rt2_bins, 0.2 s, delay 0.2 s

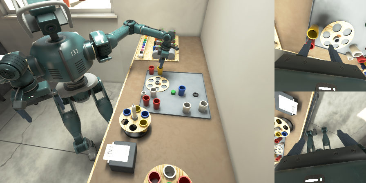R 398 -124 333, 0 0 -100, 0 -100 0, 110. L 106 605 126, -12 -19 -98, 86 -51 0, 58. Base. Camera 905 37 777, -66 30 -69, 46 88 -6

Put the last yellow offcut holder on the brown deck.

0 128 128 128 128 128 128 0 126 130 123 128 128 128 120 128 128 128
